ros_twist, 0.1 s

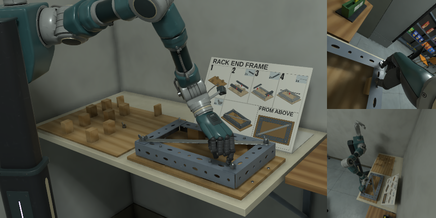R -37 -609 79, -1 0 -100, -72 -70 1, 21, tips 15 22 124, 14 74 126, 6 43 74, -10 41 66, -22 39 60. Base. Camera -1121 -647 633, 92 17 -34, 16 -99 -7

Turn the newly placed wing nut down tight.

twist: {linear: {x: -0.041, y: -0.116, z: -0.003}, angular: {x: 0.00, y: 0.00, z: 0.00}}
gripper: {position: 0.019}
thumb: {thumb_x: 0.000, thumb_y: 0.000, thumb_z: 0.000}
index: {index_x: -0.004, index_y: -0.015, index_z: -0.010}
middle: {middle_x: 0.000, middle_y: 0.000, middle_z: 0.000}
ring: {ring_x: 0.000, ring_y: 0.000, ring_z: 0.000}
little: {little_x: 0.000, little_y: 0.000, little_z: 0.000}
cmd_vel: {linear: {x: 0.001, y: 0.001}, angular: {z: 0.01}}
